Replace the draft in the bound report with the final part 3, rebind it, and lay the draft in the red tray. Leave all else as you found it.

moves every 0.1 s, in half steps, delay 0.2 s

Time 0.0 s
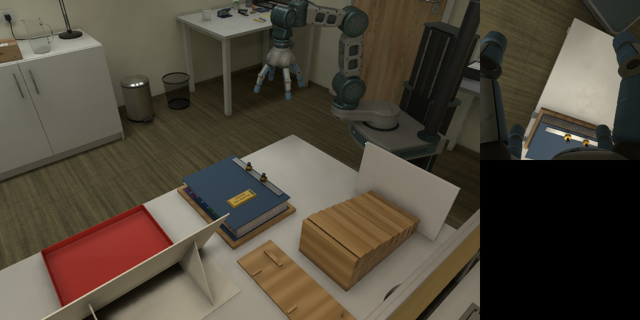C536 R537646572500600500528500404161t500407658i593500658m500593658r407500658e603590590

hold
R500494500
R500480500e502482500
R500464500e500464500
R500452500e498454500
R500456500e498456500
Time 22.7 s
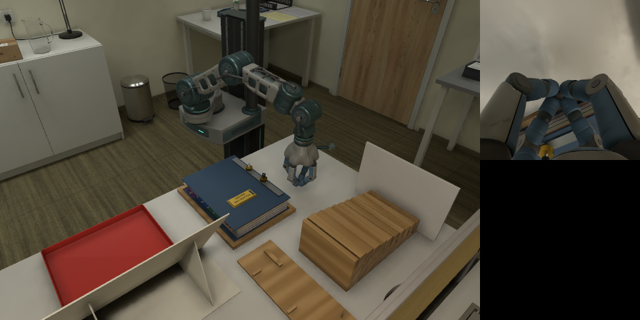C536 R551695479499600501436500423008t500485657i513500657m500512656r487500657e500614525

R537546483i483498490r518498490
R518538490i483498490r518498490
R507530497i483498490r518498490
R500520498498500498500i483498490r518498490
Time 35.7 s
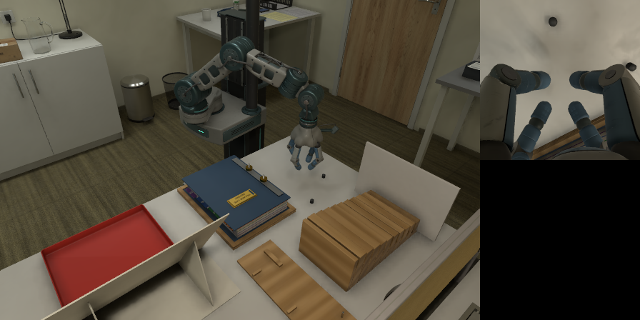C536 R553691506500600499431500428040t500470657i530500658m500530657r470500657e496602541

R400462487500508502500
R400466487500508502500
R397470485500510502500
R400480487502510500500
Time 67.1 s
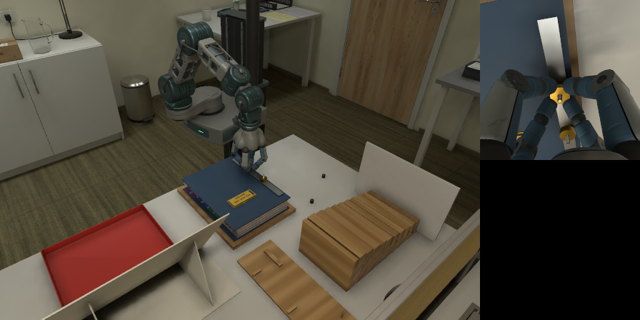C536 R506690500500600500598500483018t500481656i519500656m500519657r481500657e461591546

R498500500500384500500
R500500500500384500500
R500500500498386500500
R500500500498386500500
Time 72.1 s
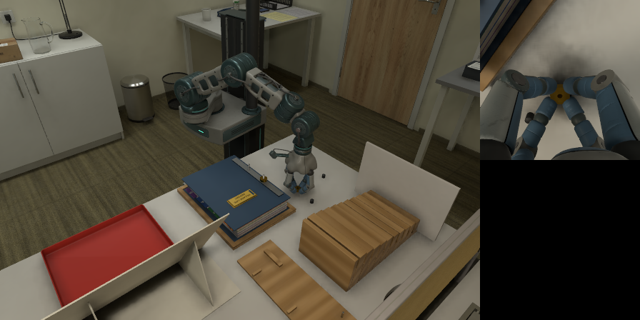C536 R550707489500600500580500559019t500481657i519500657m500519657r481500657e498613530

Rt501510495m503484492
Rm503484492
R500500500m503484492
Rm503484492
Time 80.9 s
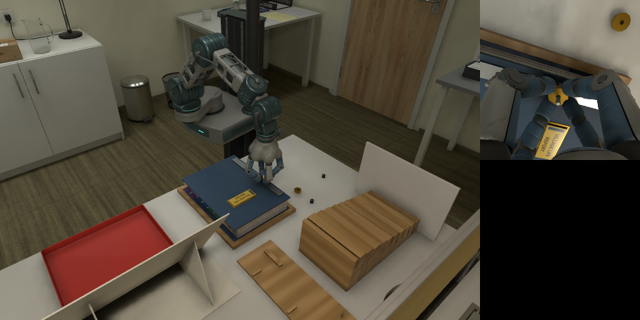C536 R519691484501600500529499404019t500480655i517500654m500518655r479500656e474597534

R494496499500386500500i485498491r519498489
R496498499500386500500i484498491r519498490
R495496497500384500500i484498491r519498490
R497496496500384500500i484498491r519498490
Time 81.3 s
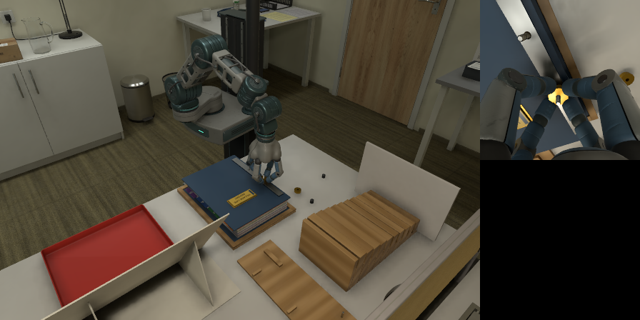C536 R518691484500600500590500456019t500480655i517500654m500518655r479500656e473598534

R497496496498386500500i484497491r519497490
R497496496498386498500i484497491r519497490
R499496494500386498500i484497491r519497490
R499496494500384500500i484497491r519497490
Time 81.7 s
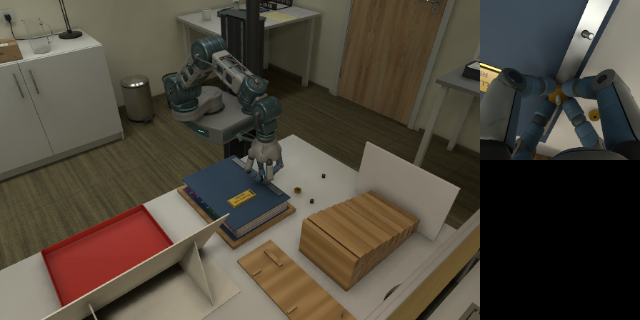C536 R518691484500600501594500535019t500480655i517500654m500518655r479500656e473599534

R499496494498384500500i484497491r519497490
R501496496498386498500i484497491r519497490
R501496496498386498500i484496491r519497490
R501496496498384498500i484496491r519496490e496510501
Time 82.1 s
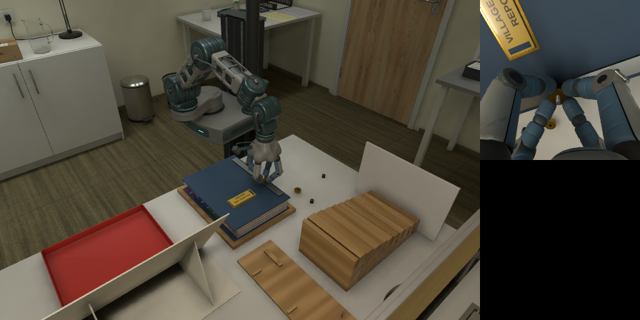C536 R518691484500600501538499592019t500480655i517500654m500518655r479500656e473599534

R504496497500392498500t500507497i488497494m500490495r515497493
R504496497500432500500t500502499i496499498m500497498r505499498
R504496499498480500500t500499500i501500500m500501500r499500500
R504496499498540498500t500498500i502500500m500502500r498500500
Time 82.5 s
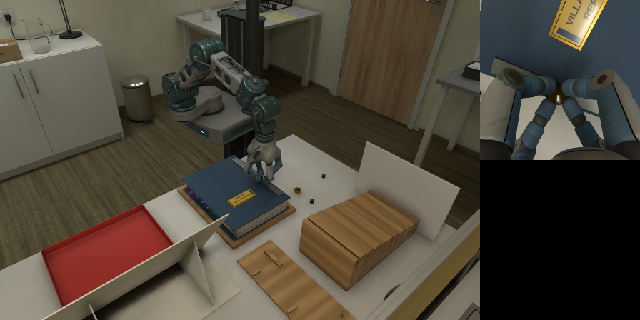C536 R517691484500600501461500592019t500480655i517500654m500518655r479500656e472601534

R502496500500588498500
R502498500500610500500
R502500500500614500500
R500500500500616500500
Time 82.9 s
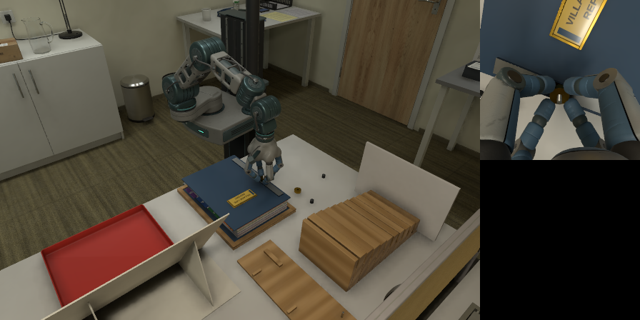C536 R518690484501600500480500598024t500478655i520500655m500521655r477500657e472600534

R500500500502616500500i498500499
R500500500500616500500
R502500500500614500500i498500499
R500500500500614500500m500498499
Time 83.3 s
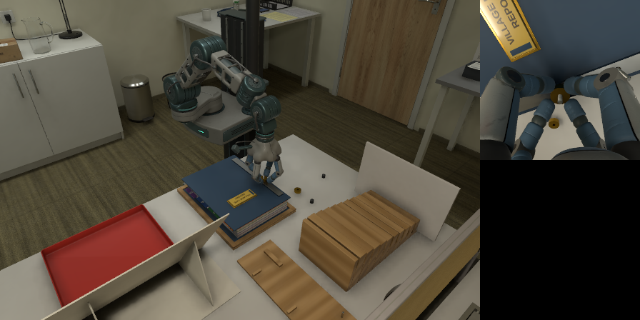C536 R518690484500600500559500581025t500478655i520500655m500521655r477500657e472599534

R500500500502616500500i497500498e498504498
R500500500502616500500
R498500498500616500500i497500498m500498499
R500500498500616500500i497500499m500499500
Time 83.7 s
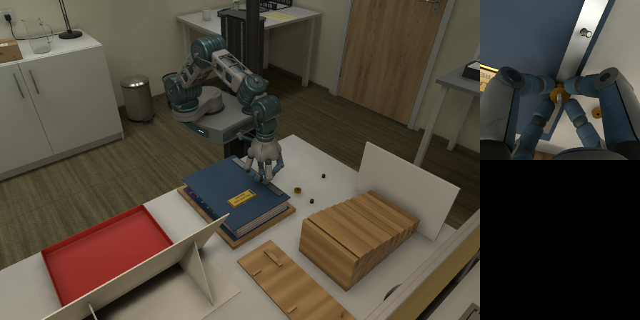C536 R518690484500600500599500511025t500478655i520500655m500521655r477500657e473599534

R500500498500616500500
R498500498502614500500
R498500498502614500500
R498500498500616500500
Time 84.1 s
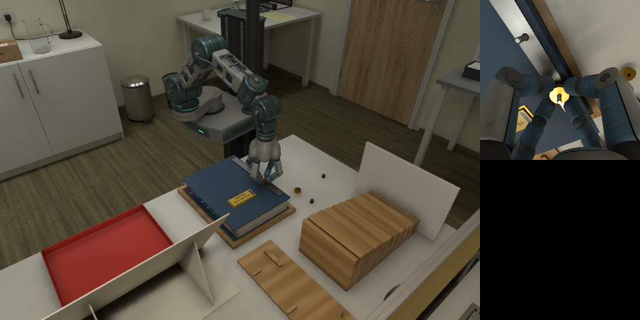C536 R518690484500600500574500433024t500478655i519500654m500521655r477500657e473598534

R498500498500616500500m500499499
R498500500500616500500
R498500500500616500500i497500499
R498500500500616500500
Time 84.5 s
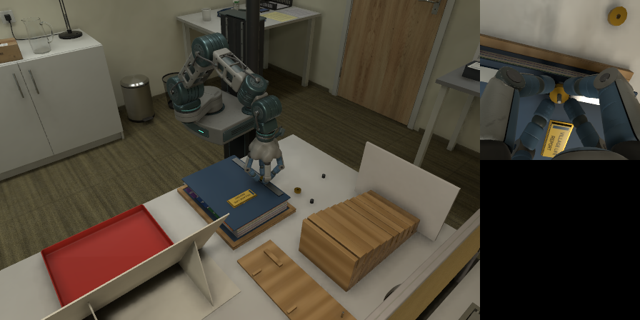C536 R518690484500600500501500400024t500478655i519500654m500521655r477500657e474597534

R498502500500614500500e502504498
R498502500502614500500
R498500500502616500500
R498500502500616500500m500499500
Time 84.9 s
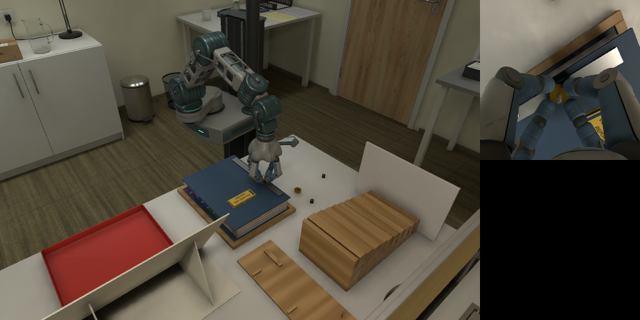C536 R518690484500600500420500440024t500478655i518500654m500521654r477500657e474596534

R498500502500616500500
R498500502500614500500
R500500502500606500500
R500500502500568500500
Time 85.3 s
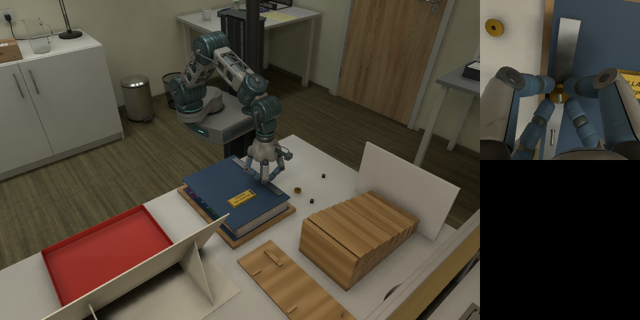C536 R518690484500600500402500520024t500478655i519500654m500520655r477500657e475595534

R500500502500528500500
hold
hold
R500500502500496500500t500501502i505500503m500506503r503500501
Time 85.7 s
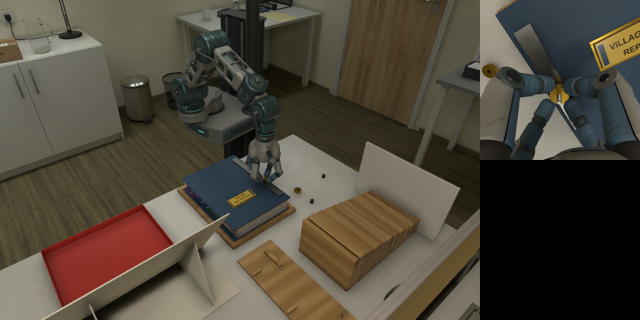C536 R518690484500600500418500557024t500478655i519500654m500521655r477500657e475594534

Rt500506502i506500503
R500500502500496502500t500501502i506500503r503500501
R500500500500490500500t500499500r504500500
R498500500500454500500t500503498i496500499m500496499r504500498
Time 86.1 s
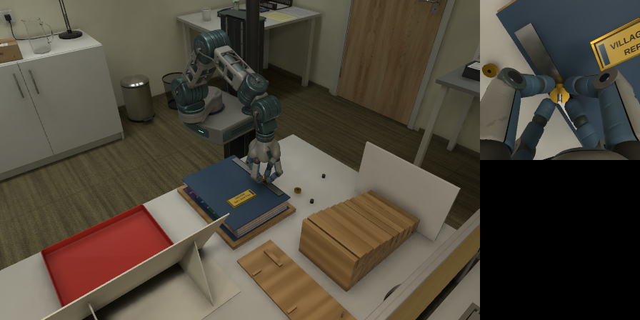C536 R518690484500600500417500556026t500480658i523500657m500525657r479500657e476594534

R498500500500416500500t500510496i487500495m500487495r512500494
R500500500500394500500t500514493i480500490m500480490r519500489
R498500500500386500500t500514493i480500490m500480490r521500488
R498498500500384500500i482500490m500483491
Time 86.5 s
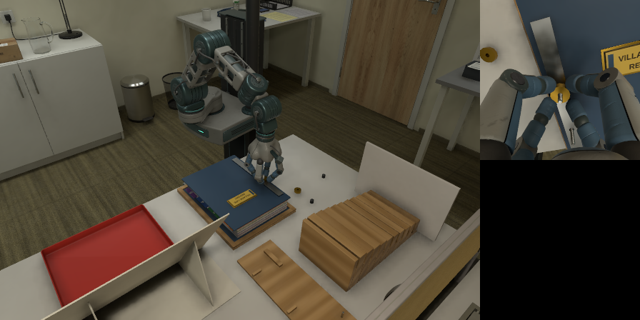C536 R518690484500600500404500527023t500481657i521500656m500522656r481500657e476595534

R498498498500384500500
R500498498500384500500e494510499
R500498498500386500500
R500498498500386500500
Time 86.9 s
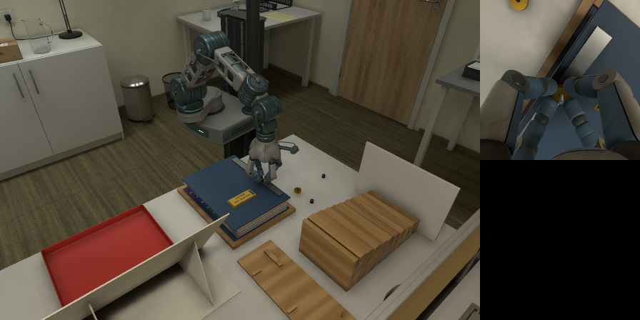C536 R518691484500600500415500448019t500482656i519500656m500520655r482500656e475595534

R500498498500384500500
R500498498500384500500
R500498498500384500500
R500498498500386500500
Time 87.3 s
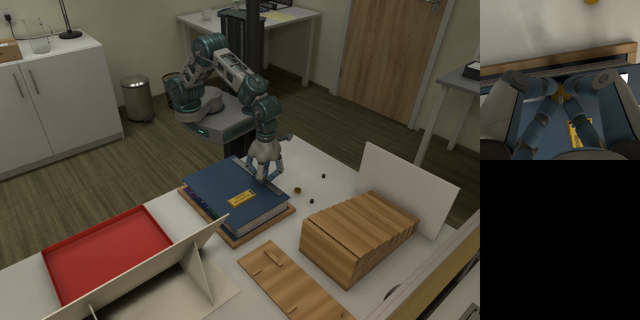C536 R518691484500600500482500402019t500482656i519500656m500520655r482500656e474597534

R502498500500384500500
R502498500500384500500
R502498500500384500500
R500498500500384500500
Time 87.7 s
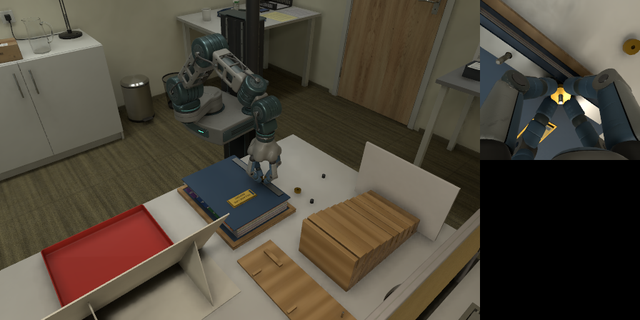C536 R518691484500600500560500420019t500482656i519500656m500520655r482500656e474597534

R500498500500384500500e494510501
R500498500500386500500
R500498502500386500500
R500498502500384500500
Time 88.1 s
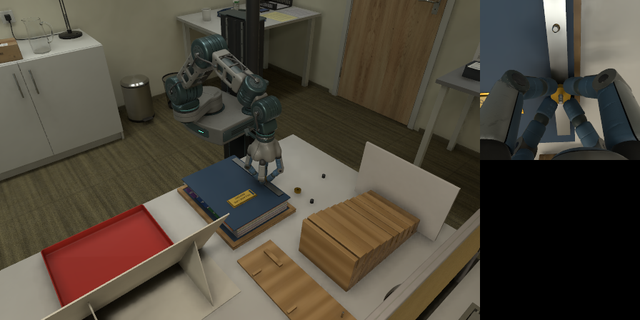C536 R518690484500600500600500492019t500482656i519500656m500520655r482500656e473599534

R500498502500384500500
R500498502500384500500m499484491
R500498502500384500500m499484491
R500498502500384500500m499484491
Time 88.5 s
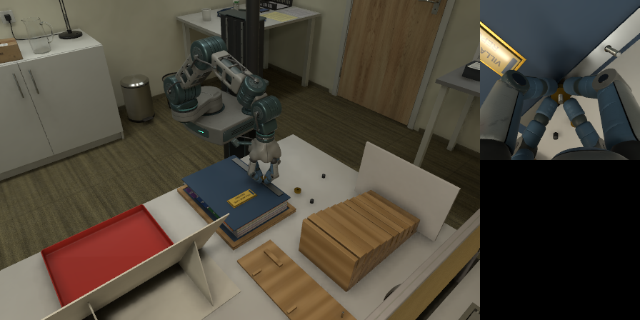C536 R518690484500600500573500568019t500482656i519500656m500520655r482500656e473599534

R500498502500384500500m498484491
R498498502500384500500m498484491
R498498502500392500500t500510495i487499493m499488494r515500492
R498498502500432500500t500503499i495500498m500496498r505500498
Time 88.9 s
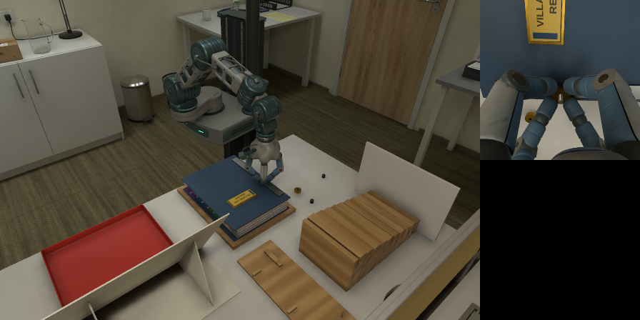C536 R518690484500600500499500600019t500482656i519500656m500520655r482500656e473600534

R498496502500484500500t500499500i501500500m500501500r499500500
R498498500500544500500t500497500i503500500m500503500r497500500
R498498500500590500500t500496500i504500500m500504500r496500500e500504498
R498500500500612500500
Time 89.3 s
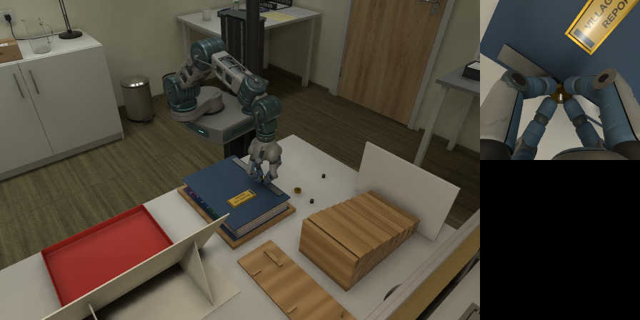C536 R518690484500600500451500587021t500481657i520500656m500520655r481500657e473600534

R498500500500616500500m500502500
R500500500500616500500i499500500m500498500
R500500500500616500500t500498500i500500501m500499501r498500500
R500500500500616500500t500497500i501500501m500501501r497500500
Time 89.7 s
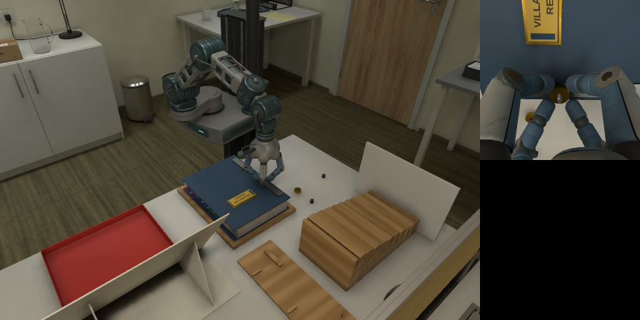C536 R518690484500600500521500598028t500477657i524500656m500524655r477500657e472600534

R502498500500614500500i503500501m500503502
R500498500500614500500
R498500500500616500500t500499501m500502501r499500501
R500500500500616500500
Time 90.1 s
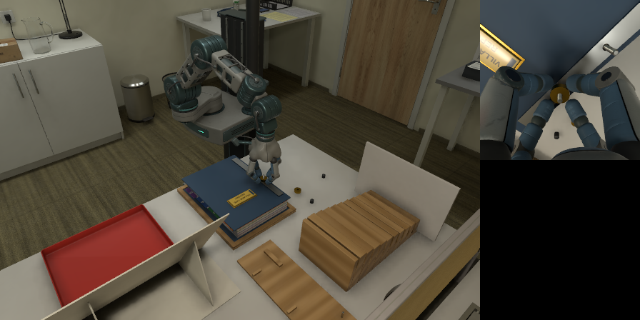C536 R518690484500600500587500550031t500475657i524500657m500524656r475500657e473599534

R500500500502614500500m500501500e499504496
R500500500502614500500
R498500500500616500500
R500500500500616500500
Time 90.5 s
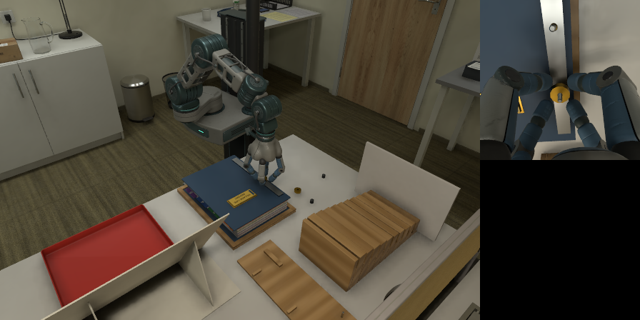C536 R518690484500600500595500469034t500474658i526500657m500526657r474500658e473598534

R500500500500614500500
R500498500500614500500
R500498500500614500500
R500500502500616500500
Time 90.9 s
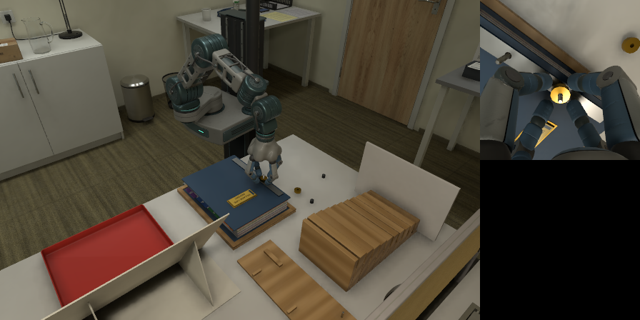C536 R518690484500600500541500409034t500474658i526500657m500526657r474500658e474597534

R500500500500616500500
R500500500500614500500
R500500500500614500500e498500500
R500500500500616500500
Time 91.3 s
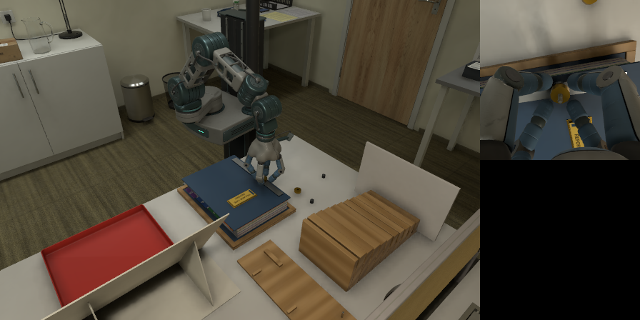C536 R518690484500600500460500408034t500474658i526500657m500526657r474500658e475596534

R498498500500616500500
R500500500500614500500
R500500500500614500500
R500500500500616500500
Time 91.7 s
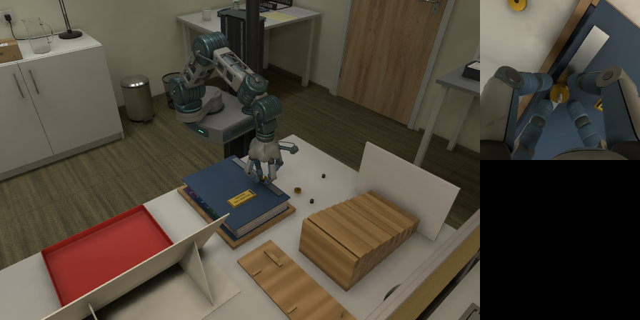C536 R518690484500600500405500468034t500474658i526500657m500526657r474500658e475596534

R500500502500608500500
R500498500500568500500
R500498500500526502500
R498500500
